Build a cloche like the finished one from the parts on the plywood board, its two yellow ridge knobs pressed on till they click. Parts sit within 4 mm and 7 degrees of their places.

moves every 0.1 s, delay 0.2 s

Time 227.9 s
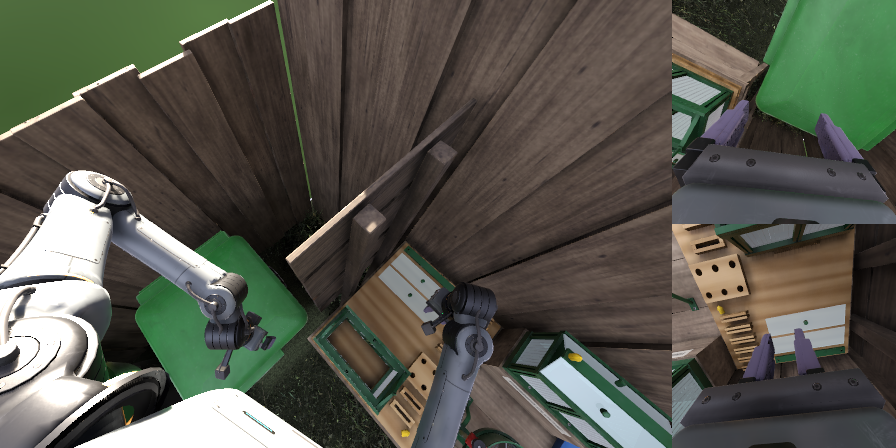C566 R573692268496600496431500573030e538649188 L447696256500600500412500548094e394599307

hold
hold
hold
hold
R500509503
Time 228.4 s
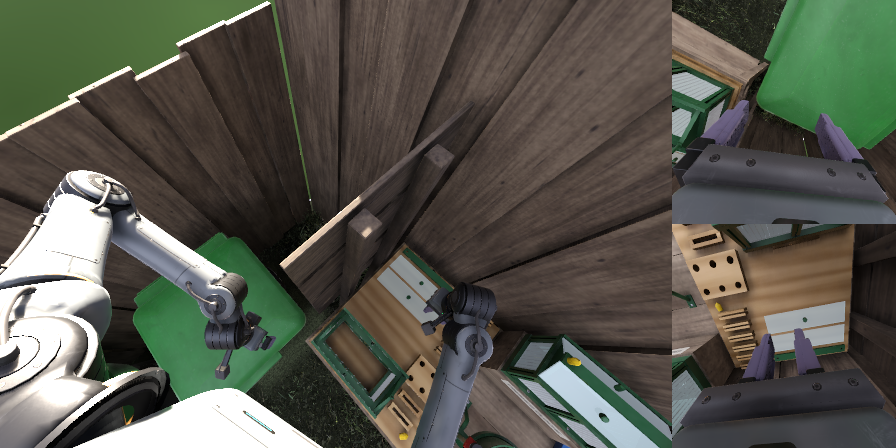C566 R570693265496600496431500572030e536650186 L444698253500600500412500547094e391601305

R499520506
R499532510499500501500
R499541513
R499545515499500501500
R499546514499500502500
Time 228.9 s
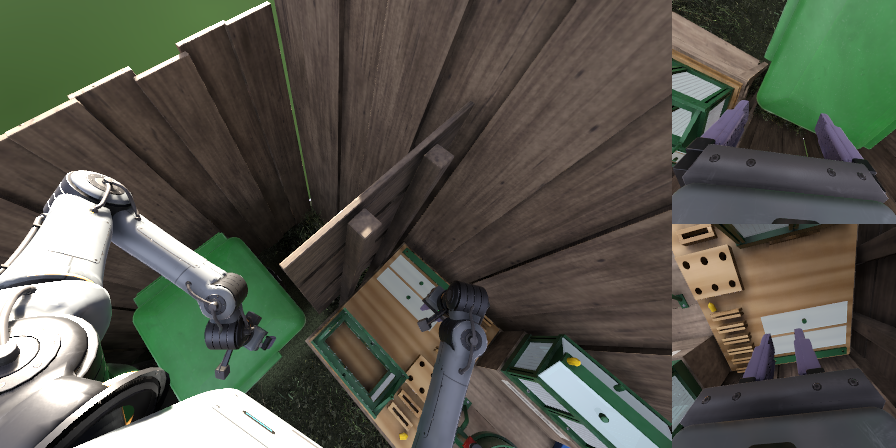C566 R570702268495600495431500573030e538650187 L444698253500600500412500547094e391601305

R499546515
R498546516499499501500
R498544517499499501500
R499539518500500501500
R498528516
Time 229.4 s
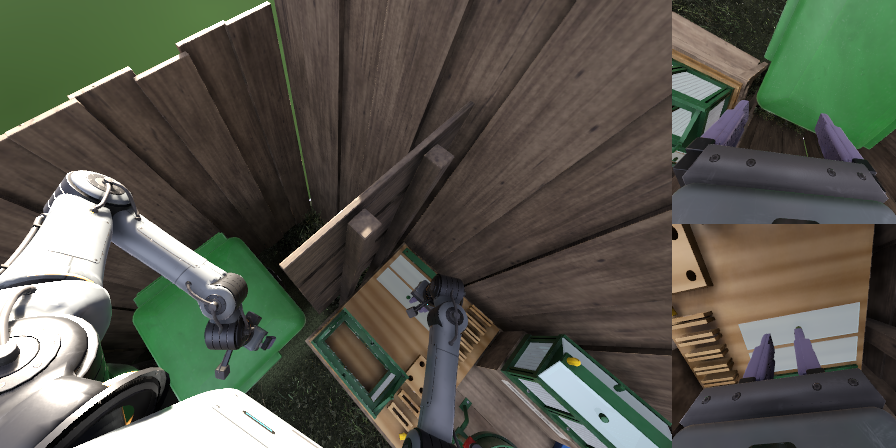C566 R569728276493599492431500572030e545649198 L444698253500600500412500547094e391601305

R499517513500500500500
R499508507
hold
hold
hold
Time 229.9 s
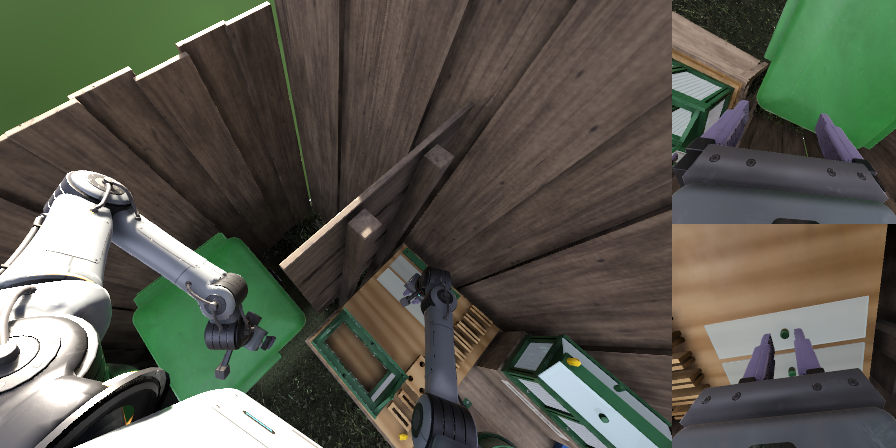C566 R569741284492599492431500572030e550644212 L445698253500600500412500547094e391601305

R500508500500500501500
R500516500
R500516501
R500513501
R500507500
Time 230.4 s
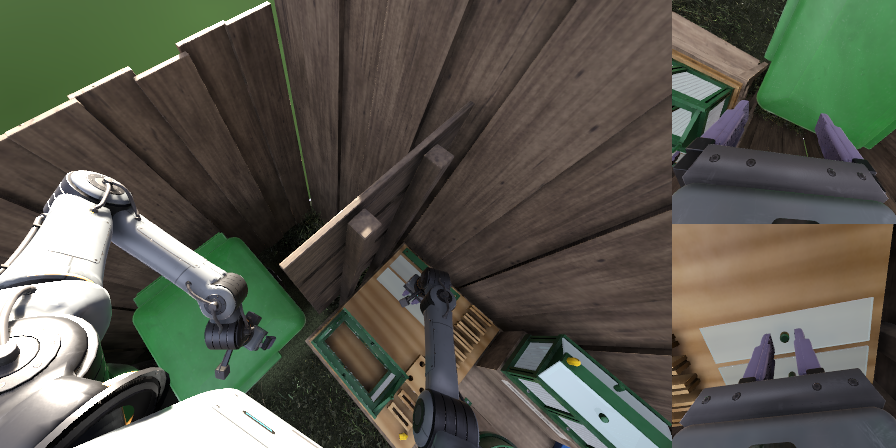C566 R568745284491599492431500572030e551643214 L444698253500600500412500547094e391601305

hold
hold
R501500500500500500470
hold
R500500500
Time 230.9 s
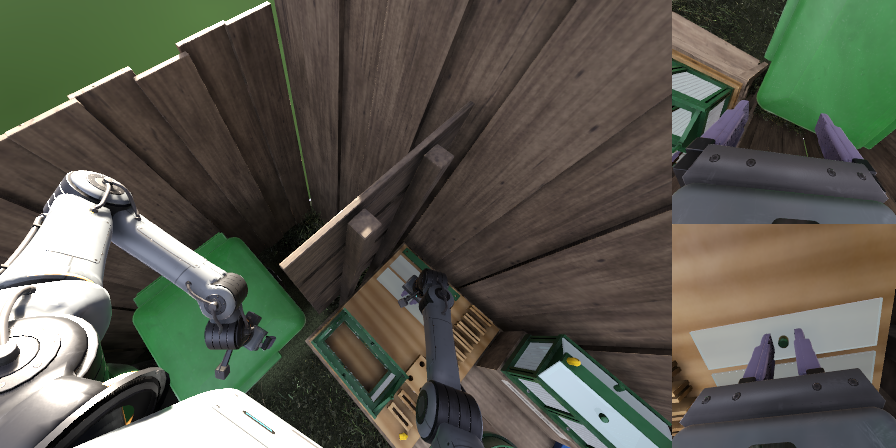C566 R568748284491599492431499572030e552642217 L444698253500600500412500547094e391601305

hold
hold
hold
R500499500
R500490500
R499479499
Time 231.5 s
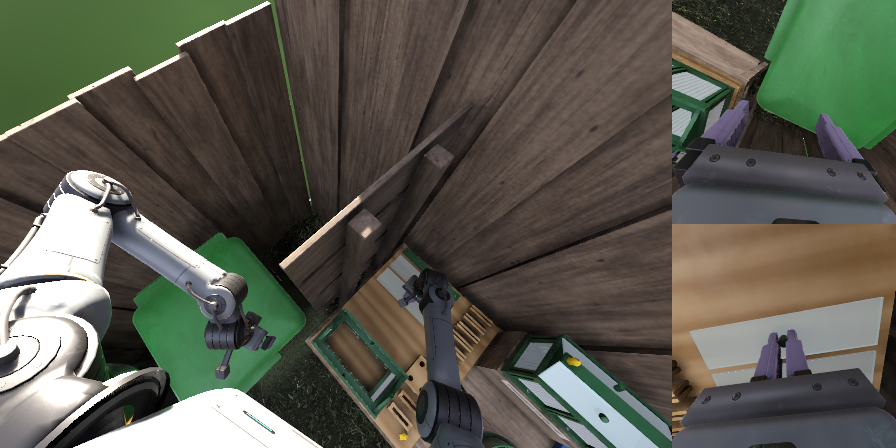C566 R568748284491599492431499572012e552642217 L444698253500600500412500547094e391601305

R495468494501500498500
R489461490502500497500
R483459484503500496500
R480459481505500495500
R479460479505500494500
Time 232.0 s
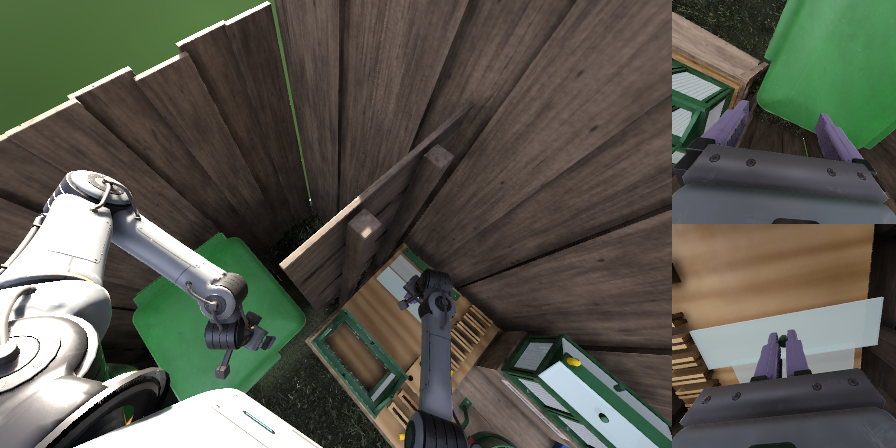C566 R566735282493600494431500572012e546647204 L444698253500600500412500547094e391601305

R478460479505500494500
R478459480505500495500
R477460479505500495500
R476462478505500494500
R475464477506500494500
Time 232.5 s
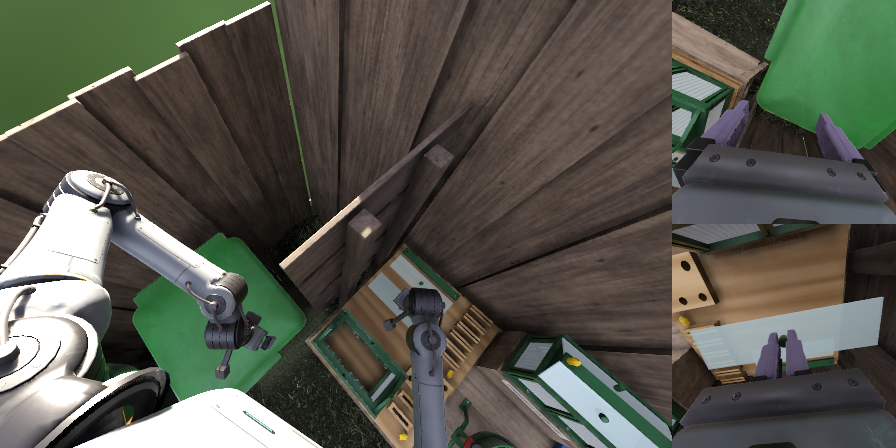C566 R554710270505600505431500572012e544650179 L444698253500600500412500547094e391601305

R472470474506500495500
R469476471505500495500e548486485
R466481469505500495500e555483500
R465486468505500495500e556481515
R465489466505500495500e547482529
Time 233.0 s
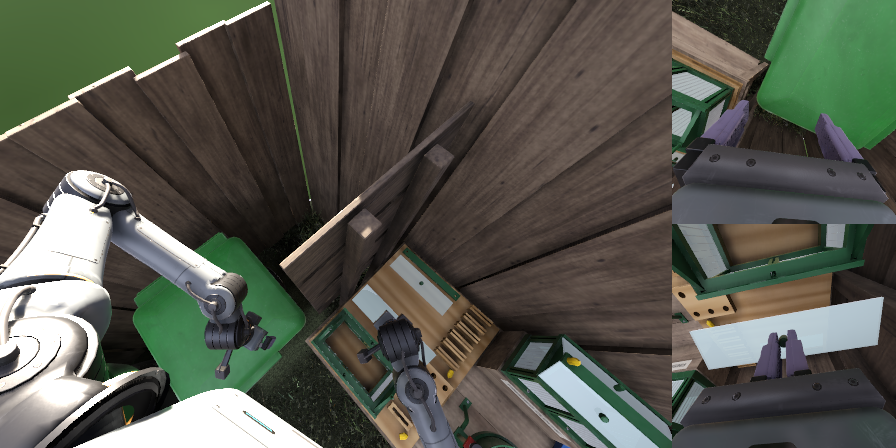C566 R538693255516597515431500572012e565645165 L444698253500600500412500547094e391601305

R465492466505500495500e533486539
R466503467505500494500e517492544
R467515468505500494500e502498547
R470525472505500495500e491502545
R475530476504500495500e482505539
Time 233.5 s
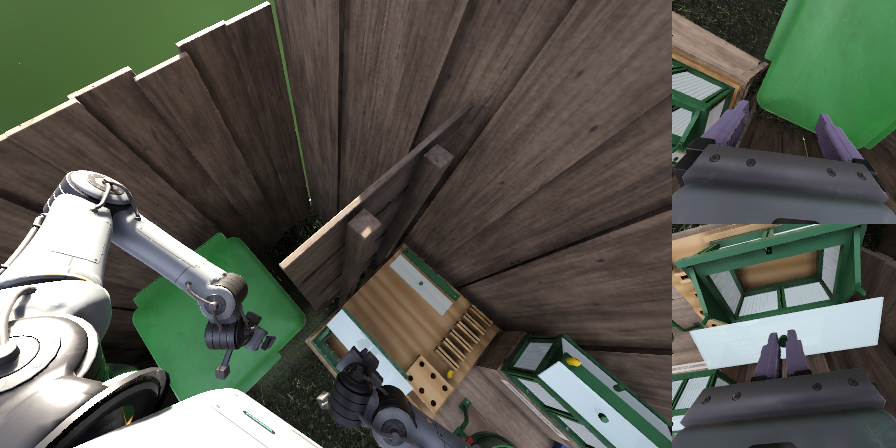C566 R519690237526593526431500572012e587637182 L445698253500600500412500547094e391601305

R485528484503500495500e483504528
R494522493503500497500e489502517
R499513499e495500508
R500505500
hold
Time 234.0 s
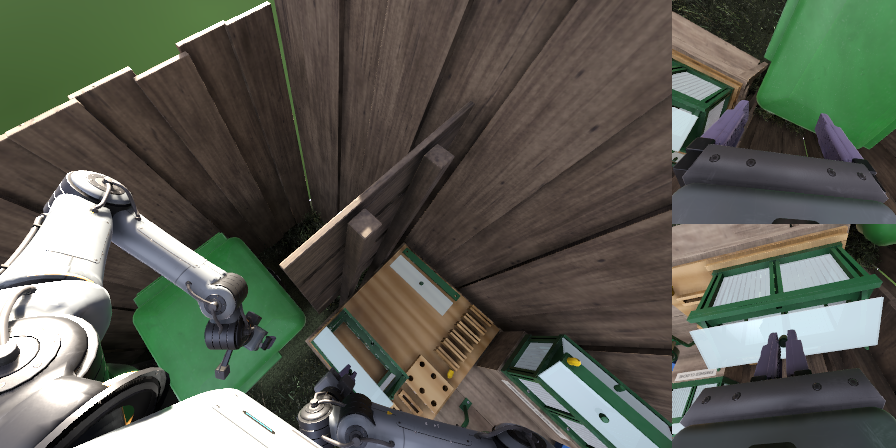C566 R510703228533588533431500572012e580638201 L444698253500600500412500547094e391601305

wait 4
R499500500
hold
hold
hold
R500503500
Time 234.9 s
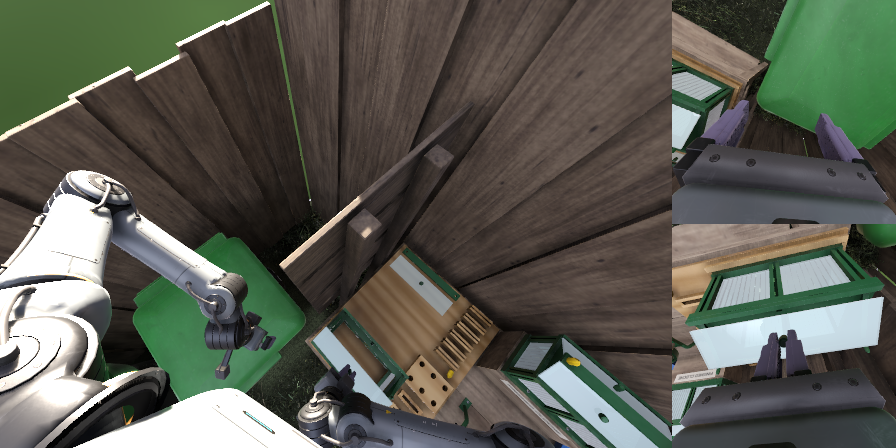C566 R510704228533588533431500572012e580638202 L444698253500600500412500547094e391601305

R500506500
R501507500
R501507500
R500505500
hold
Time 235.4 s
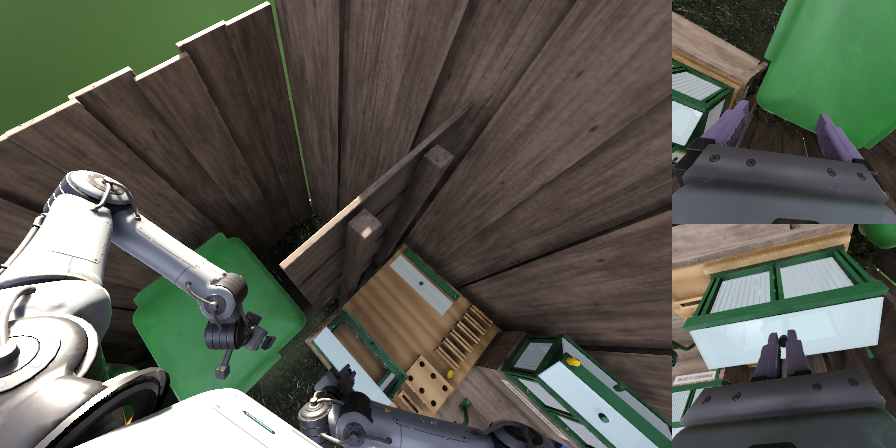C566 R510706228533588533431500572012e580638202 L444698253500600500412500547094e391601305

hold
hold
R500500500500500499518
hold
R500500500
hold
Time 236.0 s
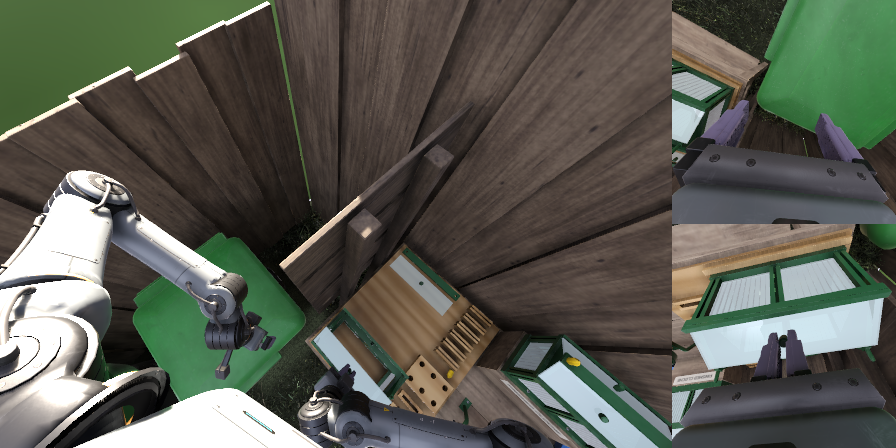C566 R510707228534588533430500572012e579638203 L444698253500600500412500547094e391601305

hold
hold
hold
hold
R499495499
R498485497
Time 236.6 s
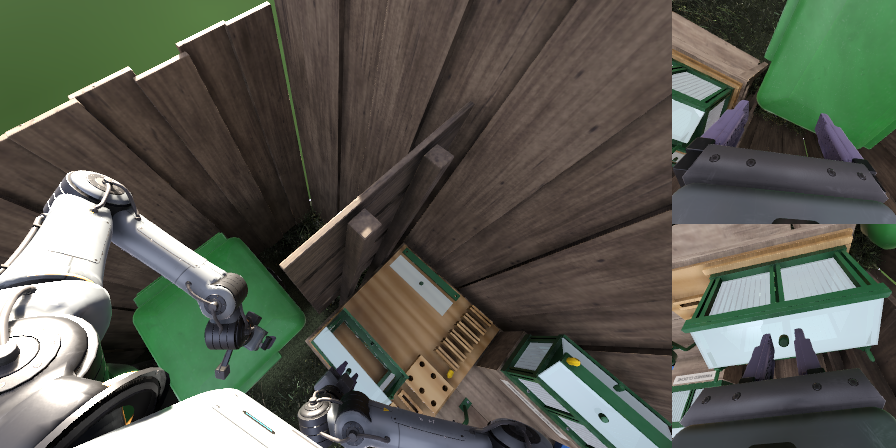C566 R510707228534588533431500572030e579638203 L444698253500600500412500547094e391601305

R499475499
R503468503
R513472513
R526487525500500501500
R535497533499500501500
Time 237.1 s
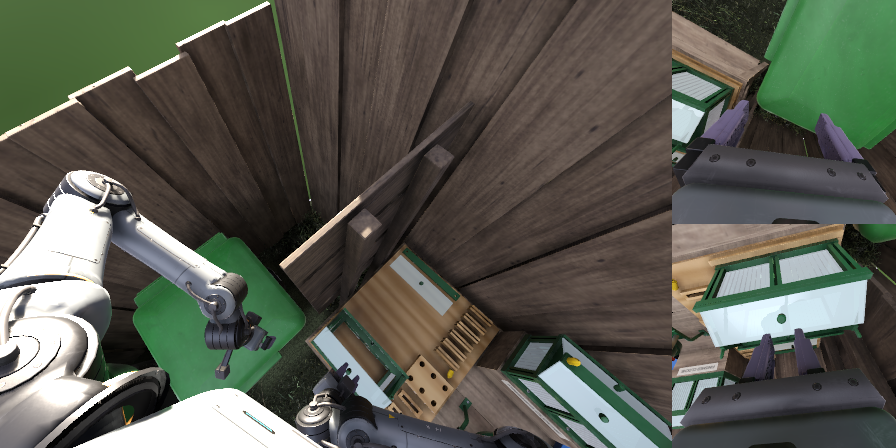C566 R511695229534588533430500572030e581638200 L444698253500600500412500547094e391601305

R538500535
R537500535
R536500535
R536502535500500501500
R536506534
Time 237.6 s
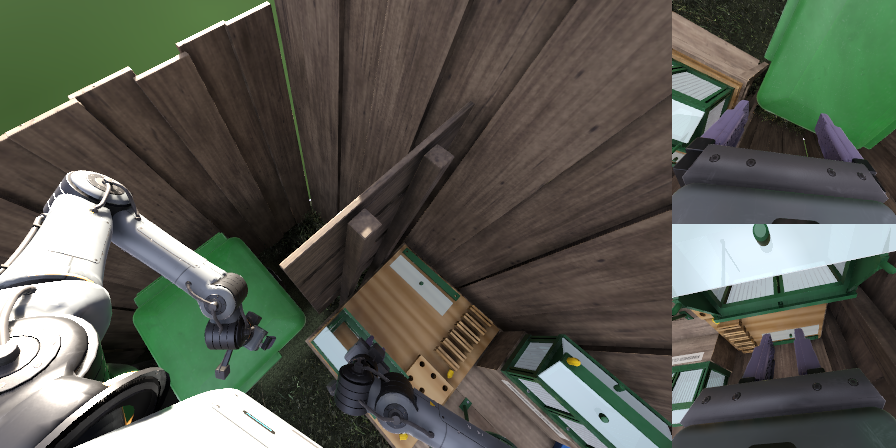C566 R528694245533589531431500572030e592633191 L444698253500600500412500547094e391601305

R535513532
R532520531500500500500
R530527530499500501500
R527531528
R527532526
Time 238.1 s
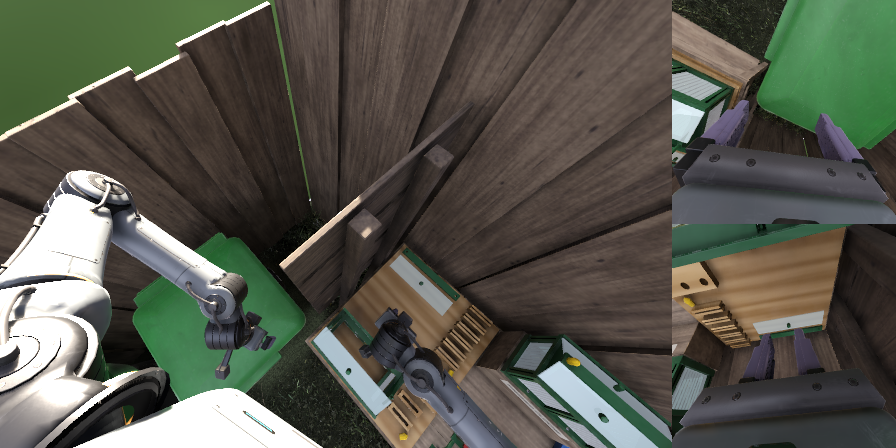C566 R547699263532590530431500572030e591634182 L444698253500600500412500547094e391601305

R528531527
R528532527500500501500e495502519
R527533527e494502522
R527532527499500501500e493502524
R527532526
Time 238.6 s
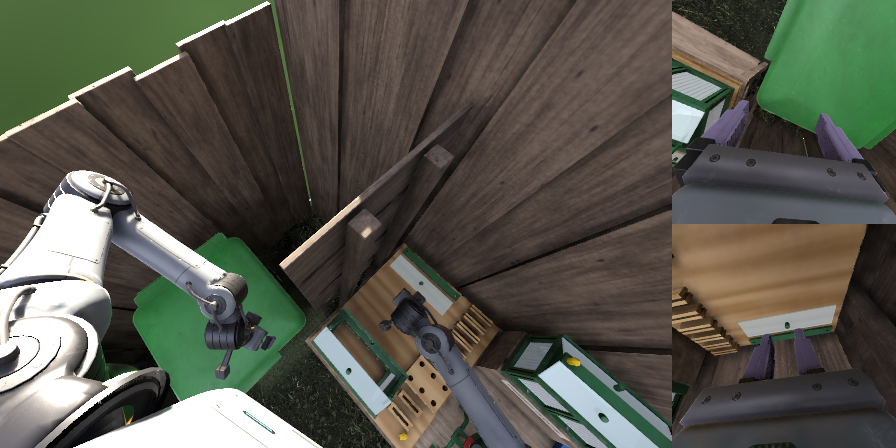C566 R565719280531590529431500572030e587637187 L444698253500600500412500547094e391601305

R527531526
R526531525
R522527521500500501500
R515520514
R509512507
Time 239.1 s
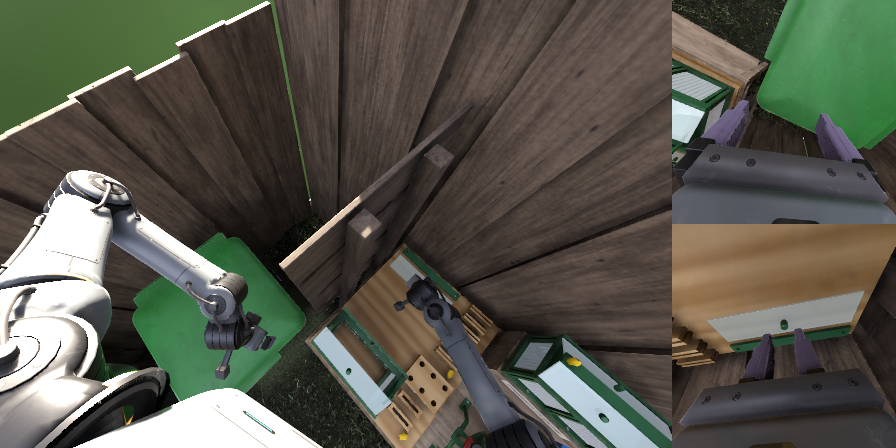C566 R579736294530591528431500572030e581637203 L444698253500600500412500547094e391601305

R503505502
hold
hold
R501508500
R501516501
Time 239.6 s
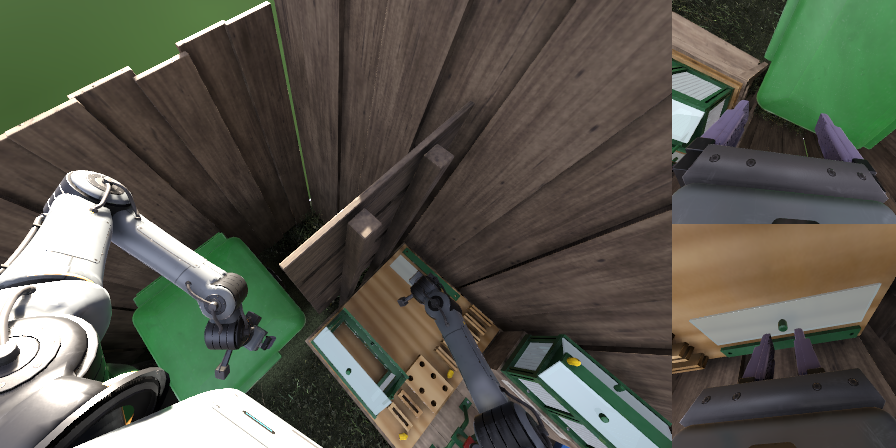C566 R583741297529591528431500572030e577637210 L444698253500600500412500547094e391601305

R499516501
R499512500
R500507499
hold
hold
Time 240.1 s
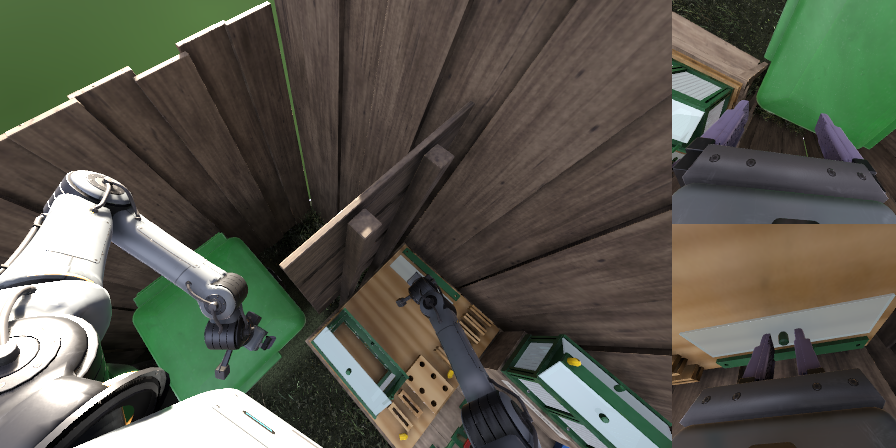C566 R583747297529591528431500572030e572637214 L444698253500600500412500547094e391601305

R500500500499500500470
hold
hold
hold
hold
hold
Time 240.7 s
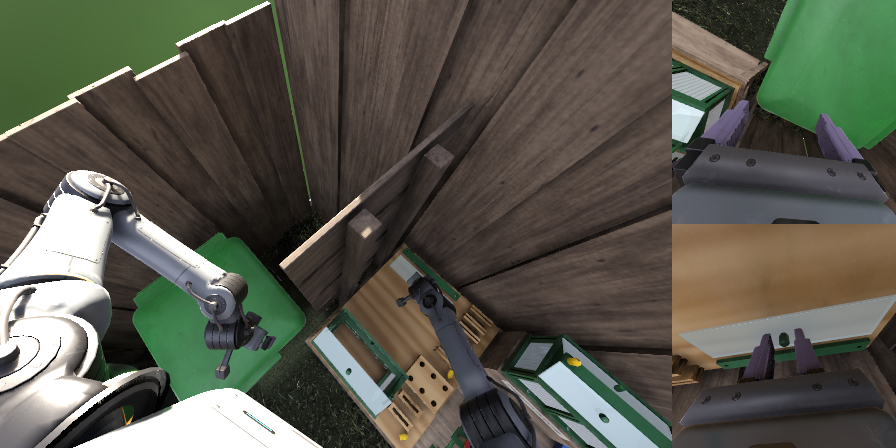C566 R583748297529591528431500572030e572637214 L444698253500600500412500547094e391601305

hold
Re496503497
Re491506493
Re487508492
R500500500e486508492
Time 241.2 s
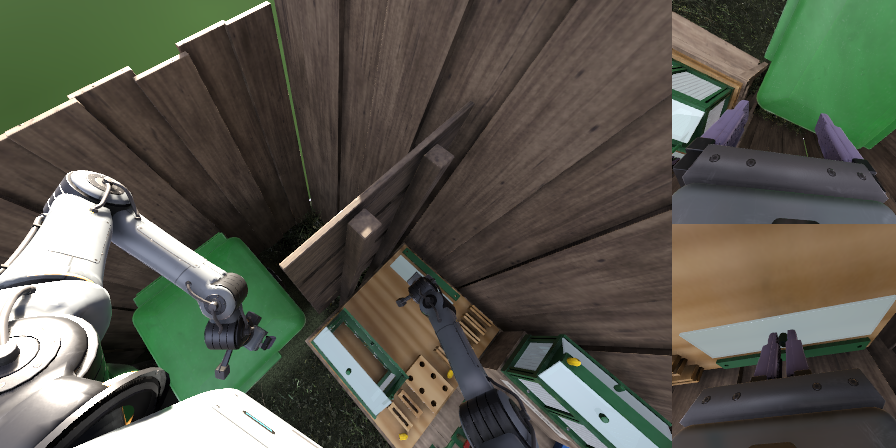C566 R583747297529591528431500572012e571638214 L445698253500600500412500547094e391601305

Re485508493
Re484507495
Re483506496
R500498500e485506495
R500489500e494506489
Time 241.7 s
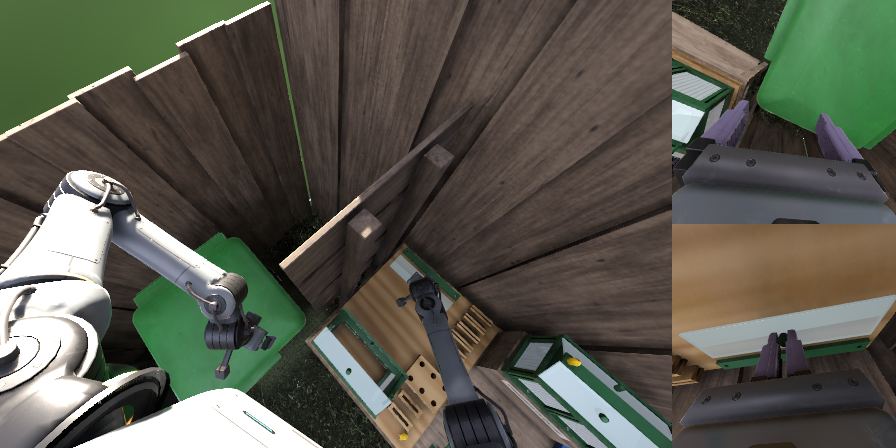C566 R583748297529592528431500572012e563642210 L444698253500600500412500547094e391601305

R498479498500500500500
R492469492498500502500
R484463484496500504500
R476464477495500506500
R471468473494500507500
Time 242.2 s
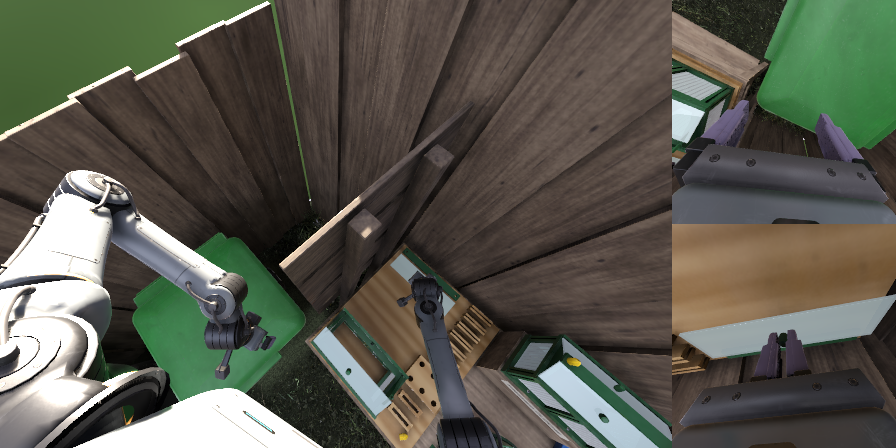C566 R581739296528592527431500572012e561646201 L445698253500600500412500547094e391601305

R470469472493500507500
R469469472493500507500
R469470472493500507500
R469470472492500507500
R469469472492500507500
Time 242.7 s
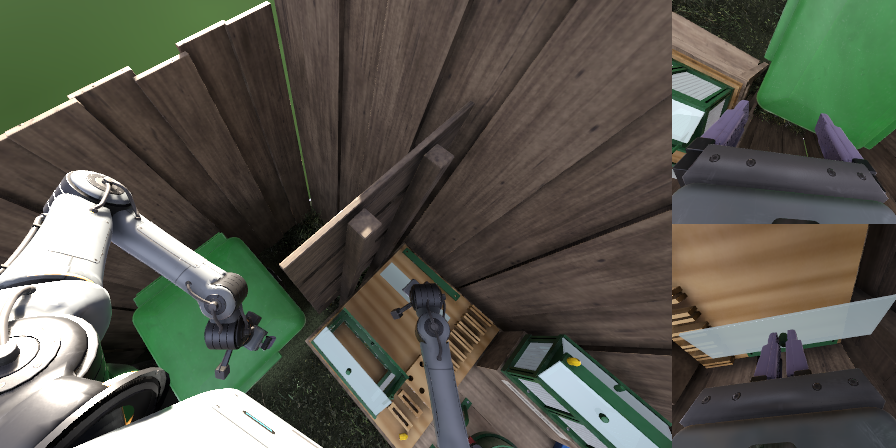C566 R567720281517597516431500572012e556649184 L445698253500600500412500547094e391601305

R468470471493500508500
R466474469492500508500
R464479468492500508500
R463486466492500508500
R461495464492500507500
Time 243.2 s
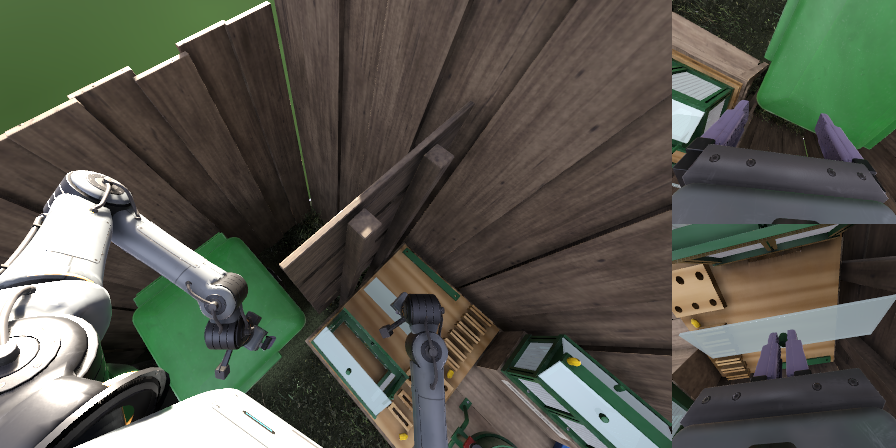C566 R550704265503600503431500572012e542650173 L444698253500600500412500547094e391601305

R462502465493500507500
R466506468494500507500
R474508476495500506500
R484508485496500503500
R493505494
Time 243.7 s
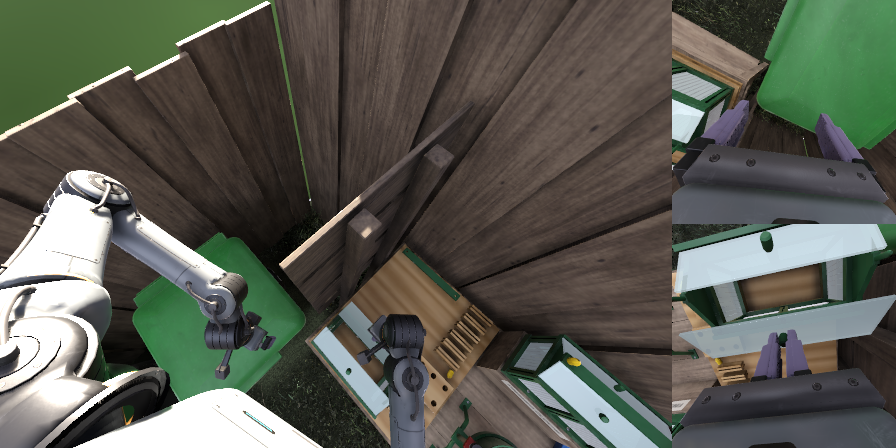C566 R530701246489599490431500572012e531647161 L444698253500600500412500547094e391601305

R498502498
hold
hold
hold
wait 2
R501500501
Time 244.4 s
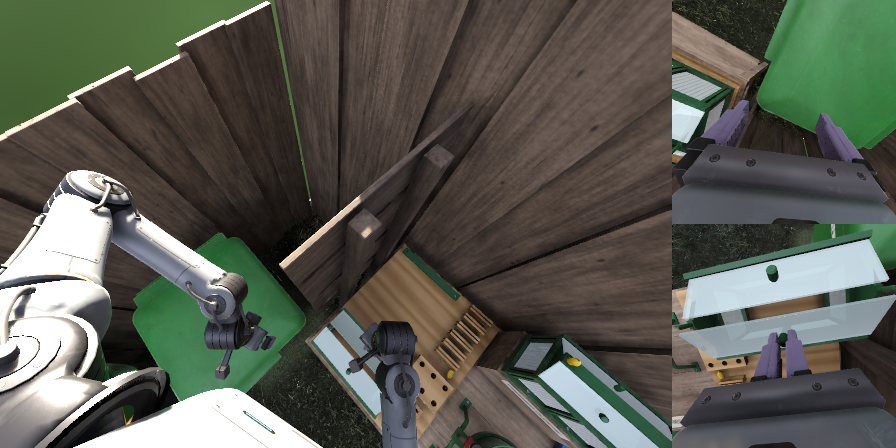C566 R525704242487598486431501572012e529647159 L444698253500600500412500547094e391601305

hold
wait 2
R500503500
R500506500
R500508500
R500508500
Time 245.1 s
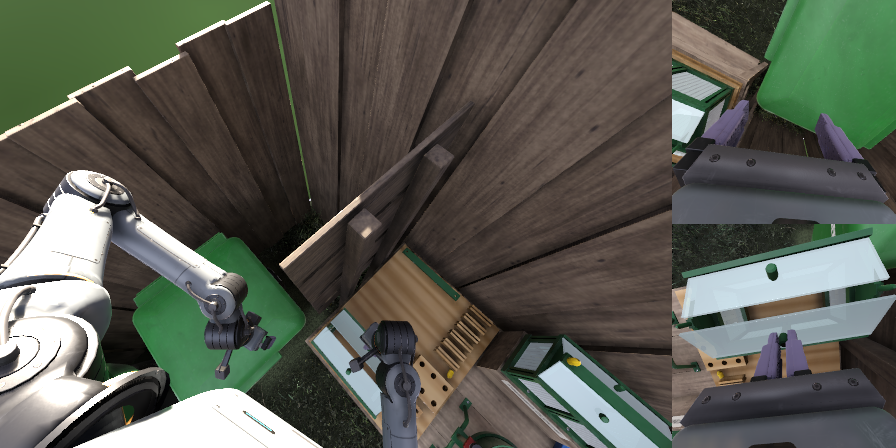C566 R526704242487598486431501572012e529647159 L444698253500600500412500547094e391601305

hold
R500501500
hold
hold
R500500500500500500518
hold
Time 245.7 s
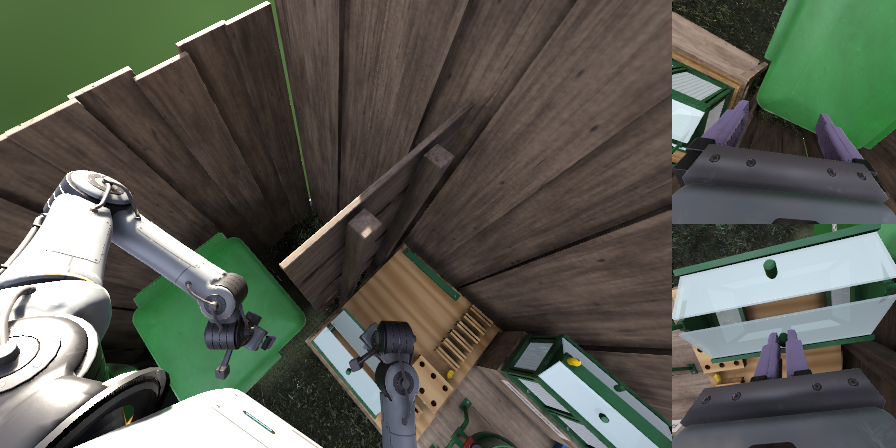C566 R526707242487598486431500572012e529647160 L444698253500600500412500547094e391601305

hold
hold
hold
hold
R501494500
R501484501
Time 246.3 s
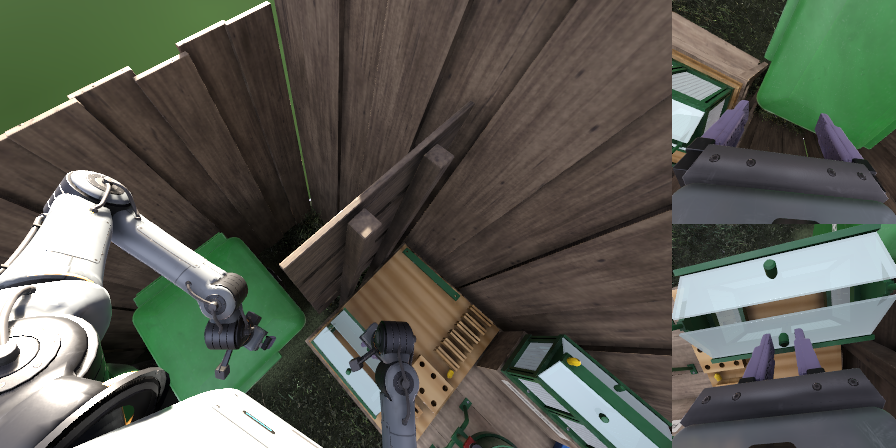C566 R526707242487598486431500572030e529647160 L444698253500600500412500547094e391601305

R504476503500499500514e495500504
R508471506500497500500
R515476511501493500500
R525488516502487500500
R530498520502483500500
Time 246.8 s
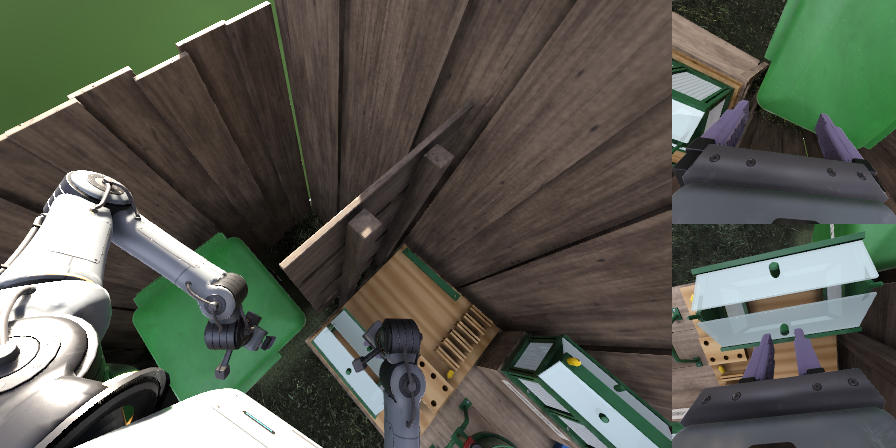C566 R527697244487598486429500571030e527647161 L444698253500600500412500547094e391601305

R531504521502482500500
R530509520503482500500
R528514518503482500500
R527519517503482499500
R526522517503482499500
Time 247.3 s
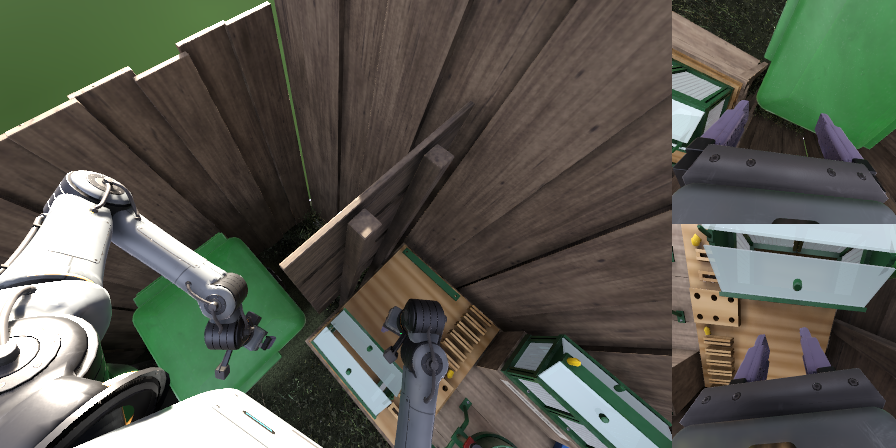C566 R543696254490599487411497546044e529649173 L444698253500600500412500547094e391601305

R525524517502482500500
R524525517503482500500
R524525517503482499500
R525525516503483499500
R525525517503483500500
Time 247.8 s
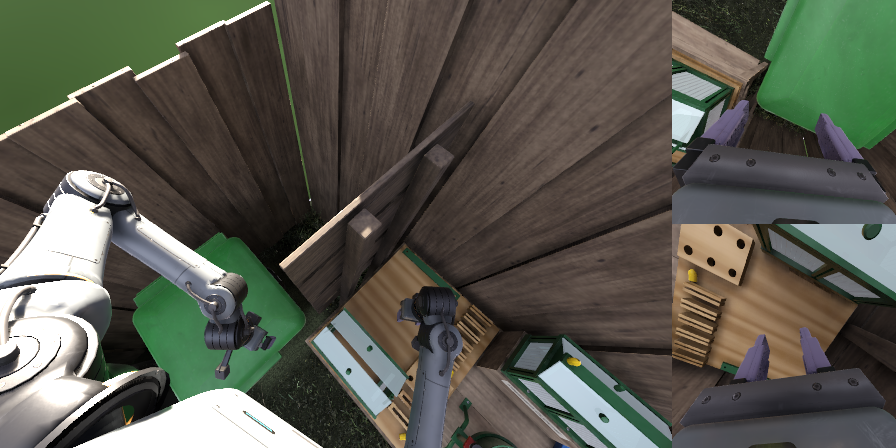C566 R557709264495599490401496513044e536650183 L444698253500600500412500547094e391601305

R524525516503482500500
R524524516503482500500
R525524517503482500500
R524525517503482500500
R524525517503482500500
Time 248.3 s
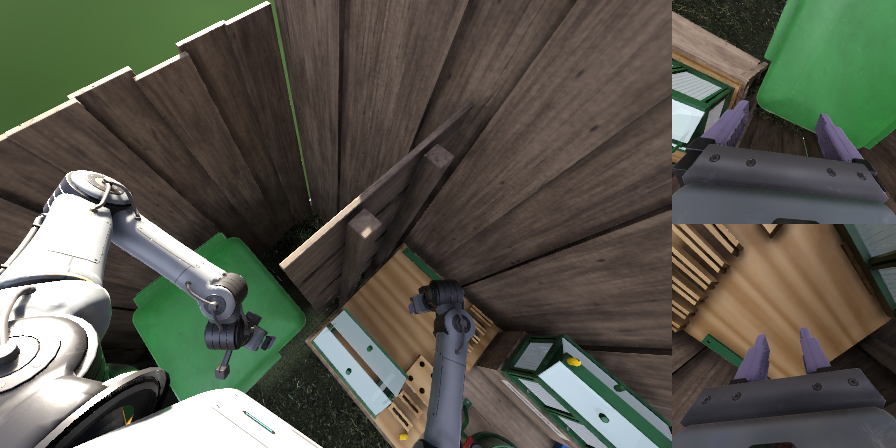C566 R570723273498600493402496479044e548649193 L444698253500600500412500547094e391601305

R524525517503483500500
R524524517503483499500
R521522514503484499500
R516518511502487500500
R510512507501492500500
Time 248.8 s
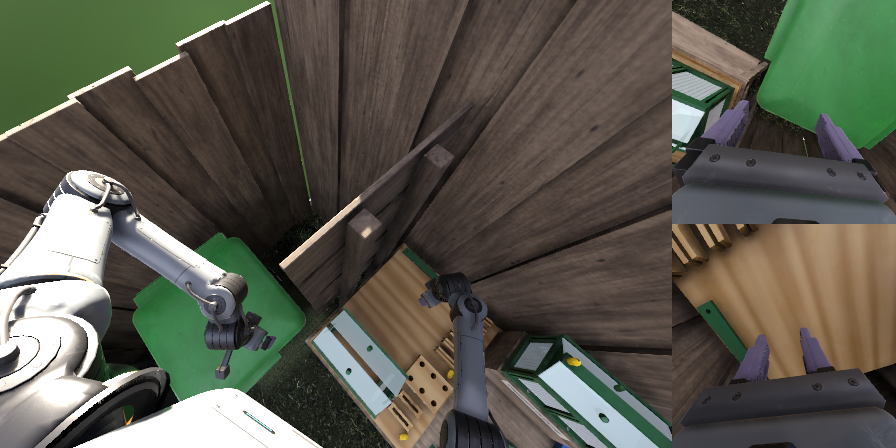C566 R584737282500600498415499447044e563643206 L445698253500600500412500547094e391601305

R504505503501497500500
hold
hold
hold
B503497502
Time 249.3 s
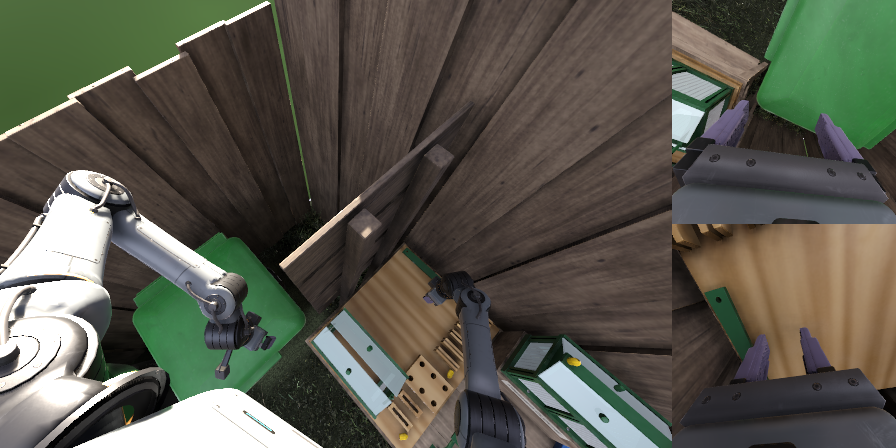C566 R589742285500600500423500436044e568639214 L444698253500600500412500547094e391601305

B513490509
B525481517
B533475522
B532476521
B523483515
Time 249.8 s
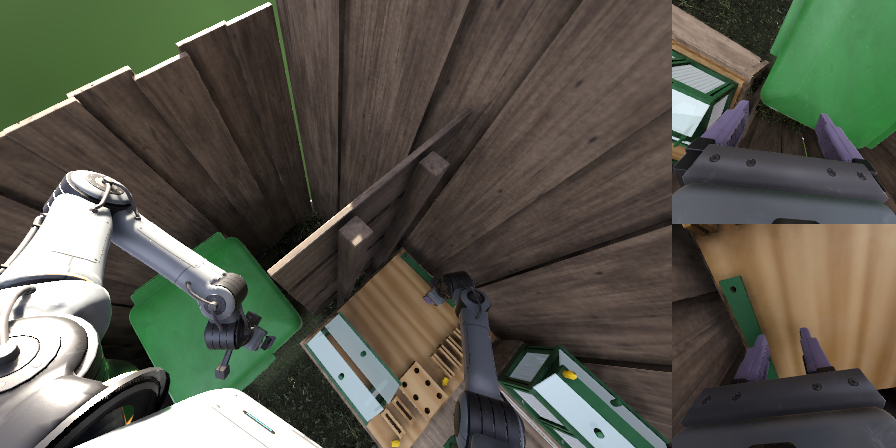C566 R587742285500600500423500436044e567639214 L443698252500600500412500547094e389601304

hold
hold
hold
hold
hold
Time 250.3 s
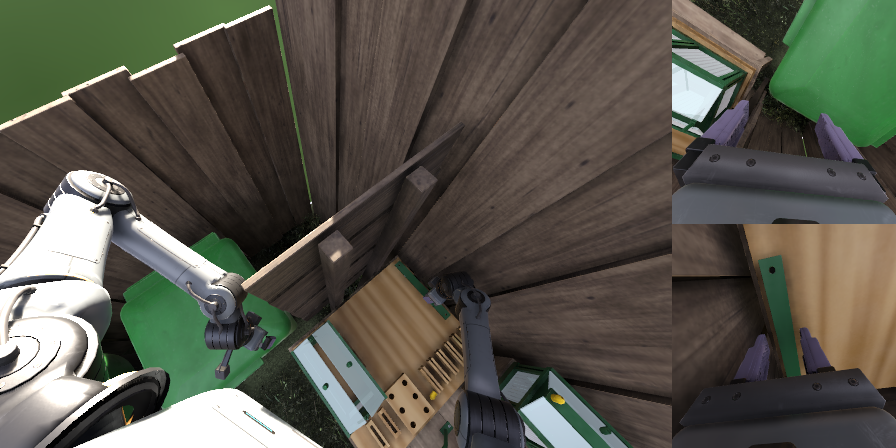C567 R591743287500600500423500436044e571640216 L447698255500600500412500547094e394602306

hold
R500502500
R500509500
R499516500
R499517500
